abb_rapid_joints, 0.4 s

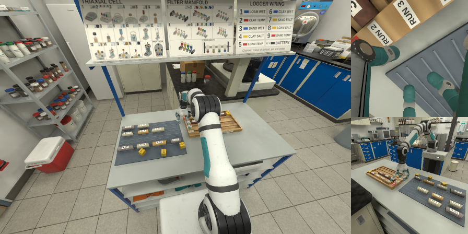R joints 2 49 71 0 57 -91, 734 -25 953, 4 -1 -100, 2 100 -1, 53, tips 0 -34 147, 108 -35 133, 20 28 147, -20 27 146, -111 -36 131. Torso joints 711. Base. Camera 25 171 1663, 72 -14 -68, -18 -98 0
MoveAbsJ [2.1,49.4,71.3,-0.4,56.8,-90.8], vmax, fine, tool0;
g_MoveTo 52.5;
Set_thumb [0.0,-34.3,146.7];
Set_index [108.2,-35.3,133.4];
Set_middle [20.3,27.8,146.6];
Set_ring [-20.4,27.4,146.3];
Set_little [-111.4,-36.0,130.6];
Set_torso [711.2];
Set_base [0.0,0.0,0.0];

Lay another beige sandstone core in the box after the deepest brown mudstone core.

MoveAbsJ [-7.3,50.9,68.9,0.0,59.6,-112.9], vmax, fine, tool0;
g_MoveTo 52.6;
Set_thumb [0.0,-34.4,146.7];
Set_index [111.2,-36.3,131.4];
Set_middle [19.8,28.0,146.5];
Set_ring [-20.6,27.5,146.2];
Set_little [-113.7,-36.8,128.3];
Set_base [-0.1,-0.1,0.0];
